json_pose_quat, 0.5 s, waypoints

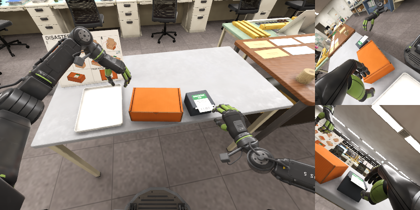R 435 -258 887, 73 16 -67, 65 14 75, 28, tips 15 25 124, 21 68 126, 4 68 126, -13 69 122, -28 71 109. L 571 179 953, 1 5 -100, -1 100 5, 40, tips 15 -19 124, 21 -74 126, 4 -74 125, -13 -74 122, -28 -77 109. Base. Head 0 50. Camera 99 -1 1363, 64 0 -77, 0 -100 0
{"right": {"position": [0.435, -0.258, 0.887], "rotation": [0.257, 0.572, 0.711, 0.318], "gripper": 0.028, "thumb": [0.015, 0.025, 0.124], "index": [0.021, 0.068, 0.126], "middle": [0.004, 0.068, 0.126], "ring": [-0.013, 0.069, 0.122], "little": [-0.028, 0.071, 0.109]}, "left": {"position": [0.571, 0.179, 0.953], "rotation": [0.003, -0.006, 1.000, 0.026], "gripper": 0.040, "thumb": [0.015, -0.019, 0.124], "index": [0.021, -0.074, 0.126], "middle": [0.004, -0.074, 0.125], "ring": [-0.013, -0.074, 0.122], "little": [-0.028, -0.077, 0.109]}, "base": [0.000, 0.000, 0.000], "head": [0.000, 0.874]}

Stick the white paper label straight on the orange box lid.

{"right": {"position": [0.454, -0.249, 0.864], "rotation": [0.258, 0.576, 0.708, 0.316], "thumb": [0.015, 0.026, 0.125], "middle": [0.004, 0.068, 0.125]}, "left": {"little": [-0.028, -0.076, 0.109]}, "head": [0.002, 0.873]}
